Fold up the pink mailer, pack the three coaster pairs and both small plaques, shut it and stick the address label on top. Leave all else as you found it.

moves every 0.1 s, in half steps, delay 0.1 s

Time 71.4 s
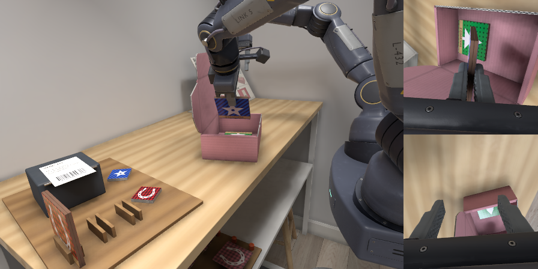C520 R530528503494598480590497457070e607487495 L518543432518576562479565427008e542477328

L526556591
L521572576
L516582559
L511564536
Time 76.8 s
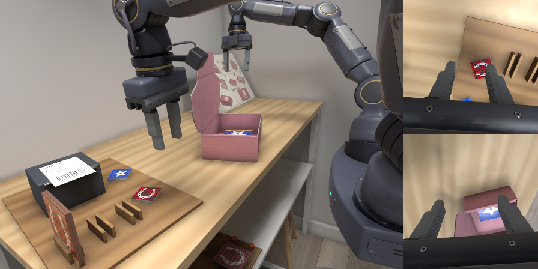C520 R530528503494598480590497457070e608487495 L474546361504600508441509420040e542479324

L419500432488512508500
L420500429490510507500
L424500431493506505500
L421500431
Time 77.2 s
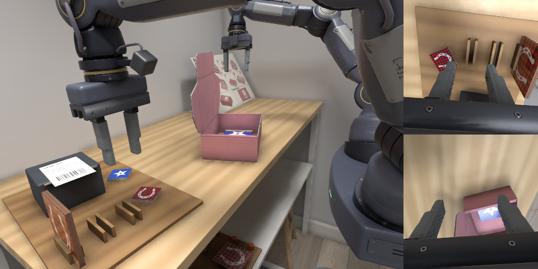C520 R530528503494598480590497457070e608487495 L457546346501600501434501425040e531487325

L423500434
L429500439
L452500458
L479500480
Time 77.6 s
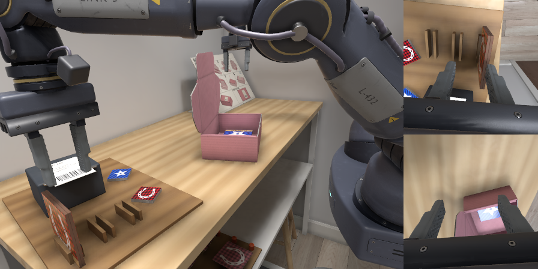C520 R530528503494598480590497457070e608487495 L442547333501600500434501425040e518500329

hold
hold
hold
hold
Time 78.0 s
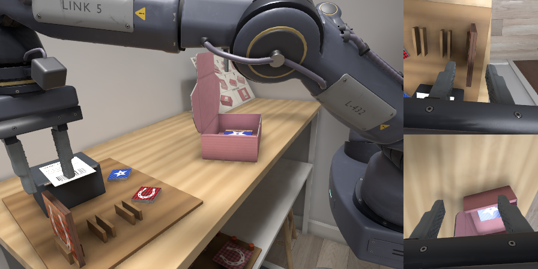C520 R530528503494598480590497457070e608487495 L441547332500600500434500425040e518501329

hold
L501498502
hold
L503498501
hold
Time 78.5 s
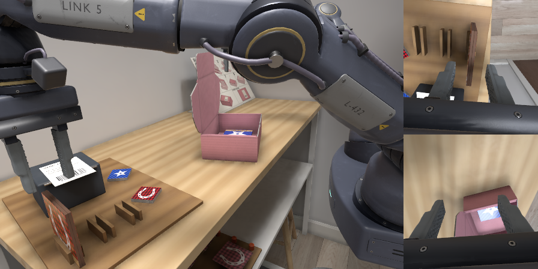C520 R530528503494598480590497457070e608487495 L440547332500600500434500425040e518501329

hold
L503524501
L503550501500498500500
L503564498
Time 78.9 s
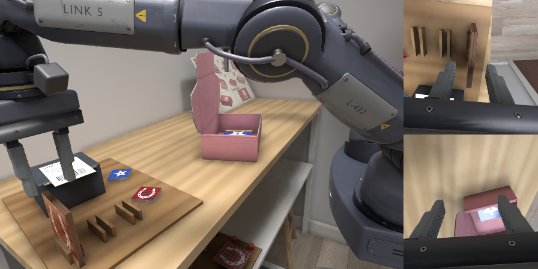C520 R530528503494598480590497457070e608487495 L440550332500600500434500425040e518501329

L503558498500498500500
L503536498
L503512501
hold
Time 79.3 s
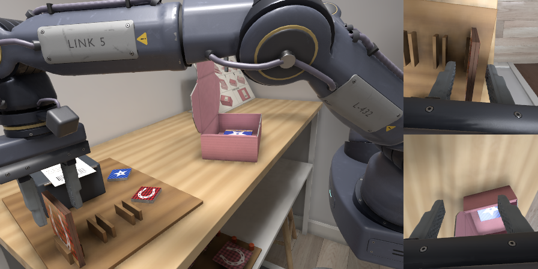C520 R530528503494598480590497457070e608487495 L441560332500600500435500424040e519501326

L503498501500500500460
hold
hold
hold
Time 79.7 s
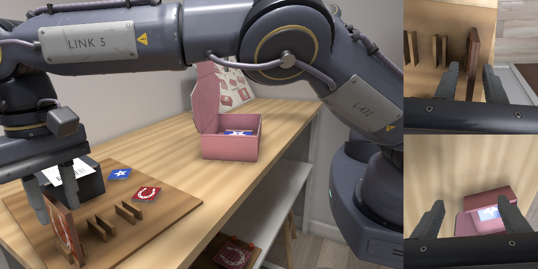C520 R530528503494598480590497457070e608487495 L441560332500600500435500424024e519501326

hold
hold
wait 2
L503452501
L507408503
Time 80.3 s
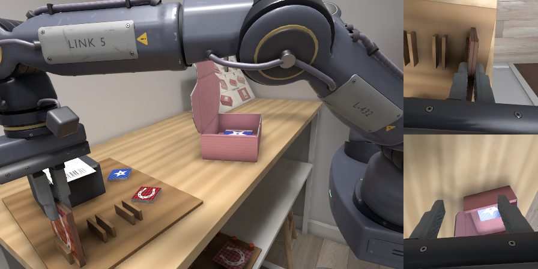C520 R530528503494598480590497457070e608487495 L440560332500600499435500424008e519501326

L519388514
L535404527
L558430545e546444493
L578462560502498499500e566432479
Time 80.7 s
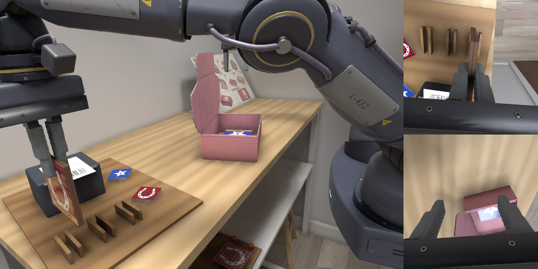C520 R530528503494598480590497457070e608487495 L445539336500600500435500424008e524493329

L588484568508494497500
L588494571514490493500
L588498571519490489500
L588500571521488488500
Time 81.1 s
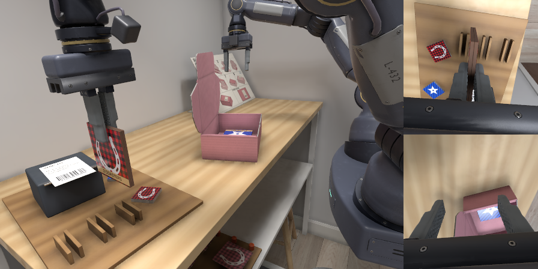C520 R530528503494598480590496457070e608487495 L462536350503600506439506421008e537482325

L590498571522488490500
L588498571520488491500
L589498572519488489500
L588498571519488489500
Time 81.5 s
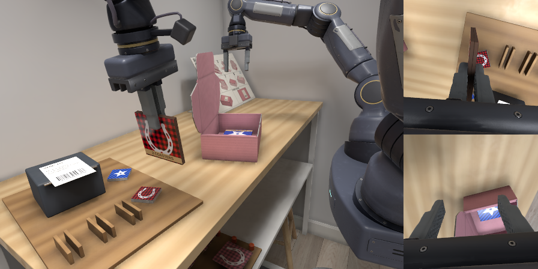C520 R530528503494598480590496457070e607487495 L480537365509598520447522418008e549475323

L586498569519488489500
L587498574519488489500
L580500578519488489500
L575502584520488491500
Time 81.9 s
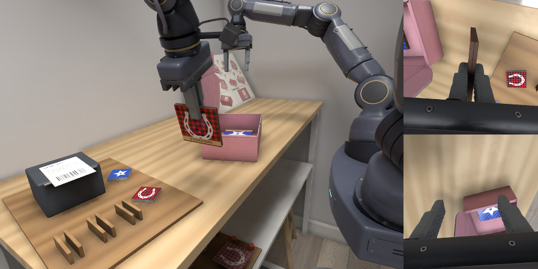C520 R530528503494598480590496457070e607487495 L498537380513593533456536418008e559471322

L563502592520488491500
L554504599520488491500
L541506603521488488500
L534508605521488488500
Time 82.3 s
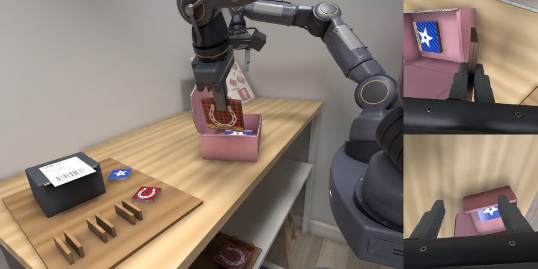C520 R530528503494598480590497457070e607487495 L509537397515588545464548420008e560470323

L529510606520488491500
L529512606519488492500e454516517
L530514608519488492500
L528518607517490493500
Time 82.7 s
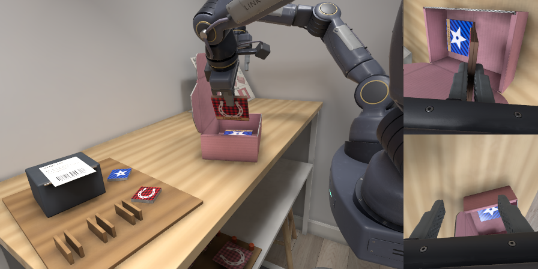C520 R530528503494598480590497457070e607487495 L516540419517580558475560424008e553472326

L529532602
L524550591504498499500
L519570577
L515580560
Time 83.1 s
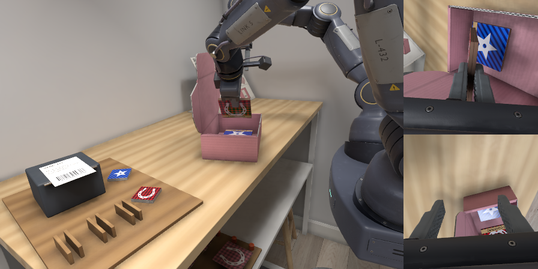C520 R530528503494598480590497457070e607487495 L521547440517575564480566428008e542476335

L512564538
L505536518500500500522
L502516506
hold
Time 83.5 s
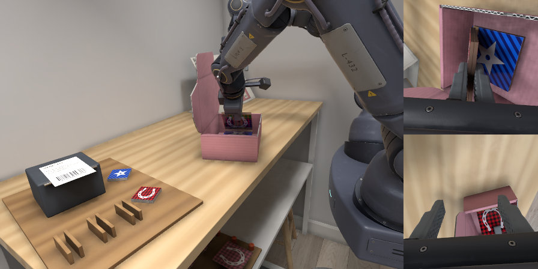C520 R530528503494598480590497457070e608487495 L524560449518575564481567428008e533481345

hold
hold
hold
hold
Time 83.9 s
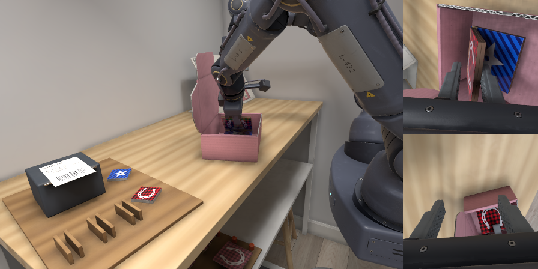C520 R530528503494598480590497457070e608487495 L523561450517575564481567428030e533481345

L501506497
L498514494
L497524485
L497532478
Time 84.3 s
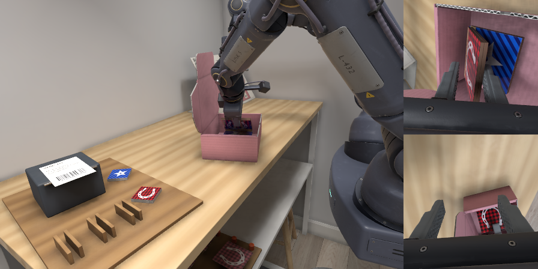C520 R530528503494598480590497457070e608487495 L523563449517575564481567428030e532482345

L496536476497500502500
L496534476492500503500
L495530475482500505500
L494524473474500508500
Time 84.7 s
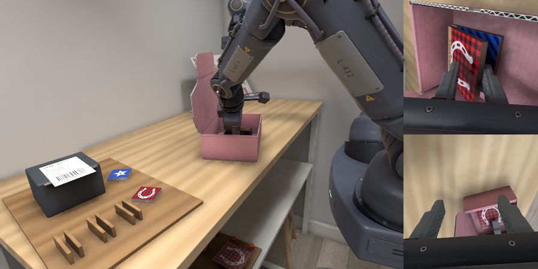C520 R530528503494598480590497457070e608487495 L522569445517576563480565426030e531483344

L493508476472498509500
L495498479476498507500
L498494487483500504500
hold
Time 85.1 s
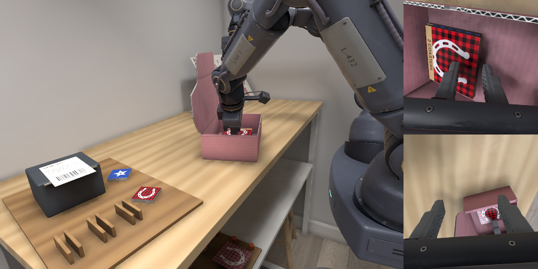C520 R530528503494598480590497457070e608487495 L521572440512588547478548415030e537478351

L501500497
hold
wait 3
L502500496
hold
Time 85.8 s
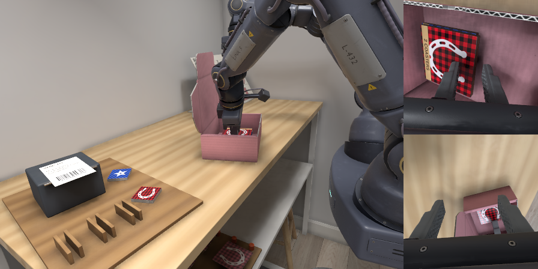C520 R530528503494598480590497457070e608487495 L521572440512589545477547414030e537478351

hold
hold
L499456488
L496414476
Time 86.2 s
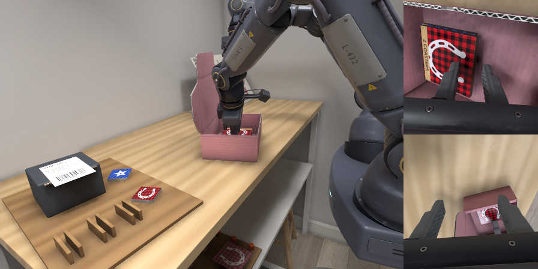C520 R530528503494598480590496457070e608487495 L520569439512589545477546414030e538477349

L492400460497500502500
L486414444492500503538
L481442426487498502500
L475468408485498503500
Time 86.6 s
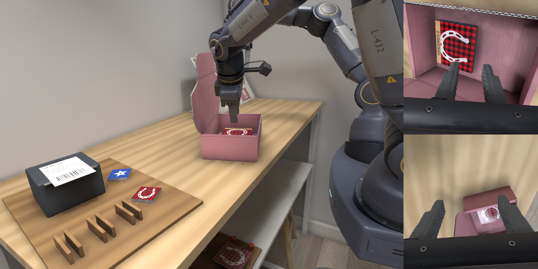C520 R530528503494598480590497457070e607487495 L518552428510591541477542412030e548471340

L475488396485498503500
L473496394483500504500
L472500393483500504500
L470500397483500504500
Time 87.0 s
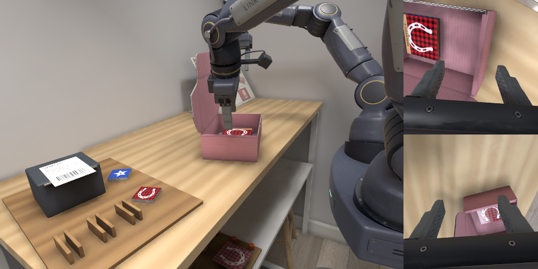C520 R530528503494598480590497457070e607487495 L512550406507595531477531408068e556469332

L461500401483498504500
L447498408483498504500
L430498422483498504500
L416496439483500504500
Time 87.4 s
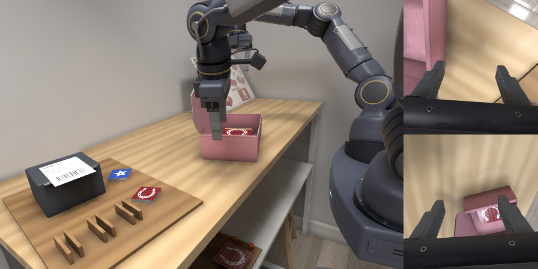C520 R530528503494598480590497457070e607487495 L501550387505598520477520405068e557469329

L407496450483500504500
L405496454483498504500
L403496455483498504500
L403498455485498506500
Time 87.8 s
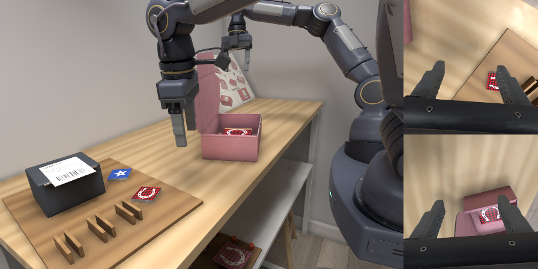C520 R530528503494598480590497457070e607487495 L481549377502600508477508403068e546474333

L408516459486500505500e436536520
L418538462488500504500e436542517
L450568476
L479584490
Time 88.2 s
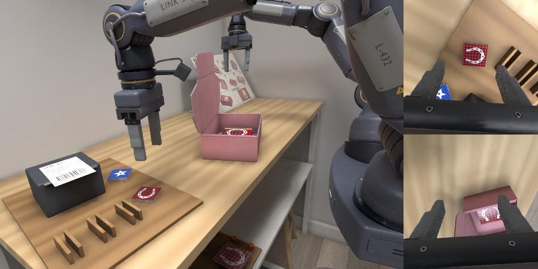C520 R530528503494598480590497457070e608487495 L466555370501600500478500403068e536479336

L499560498
L502524499
hold
hold
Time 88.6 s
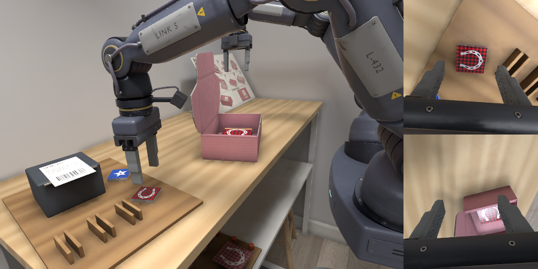C520 R530528503494598480590497457070e608487495 L465565369500600500478500403068e532483337

L503498501
hold
L500520500
L499558498500498500500
L499572496
L501554497500498500500
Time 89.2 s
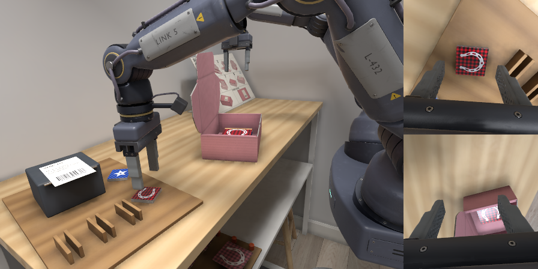C520 R530528503494598480590497457070e608487495 L464570370500600500478500402068e531484337

L502524499
hold
hold
hold
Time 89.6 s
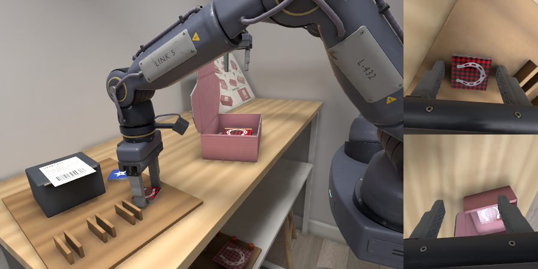C520 R530528503494598480590497457070e608487495 L464578369500600500479500402068e528486338

L500498500501500502460
L500498500501500502460
L502498499500500500460
hold
L502498499500500500460
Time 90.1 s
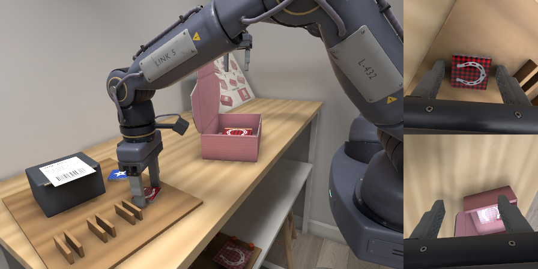C520 R530528503494598480590497457070e608487495 L464578369500600500479500402058e528486338

L502498499500500500460
L502498499500500500490
L503498501500500500490
L503498501500500500490
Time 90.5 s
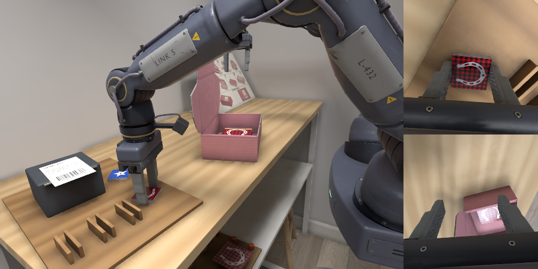C520 R530528503494598480590497457070e608487495 L464578369500600500479500402049e528486338

hold
hold
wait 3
L502456499
L502410499
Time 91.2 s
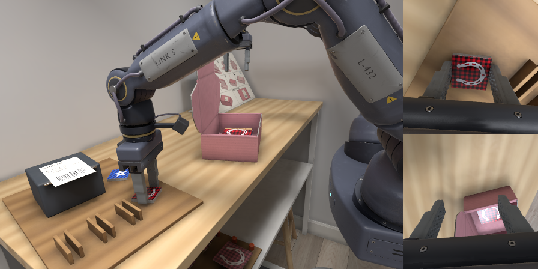C520 R530528503494598480590497457070e608487495 L464577369500600500479500402049e528486338

L509386503
L523398509
L549424522
L578454532500502500500
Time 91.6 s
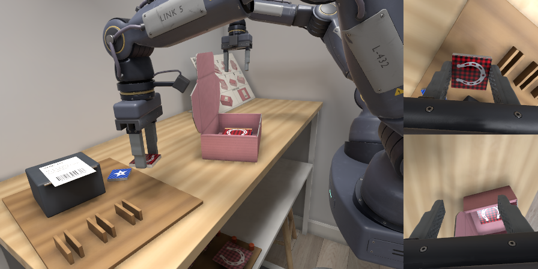C520 R530528503494598480590497457070e608487495 L467556371500600500479500402049e535480337

L595480539
L603494543500502500500
L601502545
L602504546499502498500
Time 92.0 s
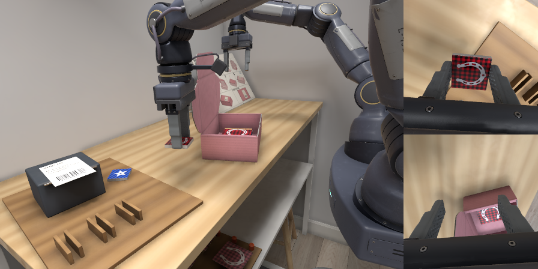C520 R530528503494598480590496457070e607487495 L486552379499600500478500403049e547473335

L599502548
L596502555502502499500
L586500569502502499500
L573500581
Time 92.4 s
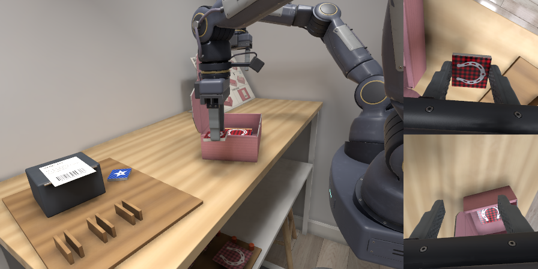C520 R530528503494598480590496457070e607487495 L506553391499600500477500403049e554469334

L561500592500502500500
L555502594
L553506595502502499500e470510555
L548518588502502499500
